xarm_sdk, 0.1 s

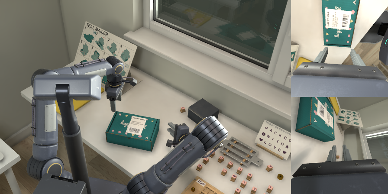R 471 -217 144, 73 62 -27, 34 0 94, 19. L 493 52 212, 0 0 -100, -100 1 0, 70. Base. Camera -658 -390 1343, 72 19 -66, 25 -97 0
right.set_servo_cartesian([471.1, -216.7, 144.0, 105.9, -12.3, 126.9])
right.set_gripper_position(150)
left.set_servo_cartesian([492.7, 51.6, 212.0, -179.9, 0.1, -90.6])
left.set_gripper_position(540)
base.move(0.0, 0.0, 0.0)

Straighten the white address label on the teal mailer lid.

finish()
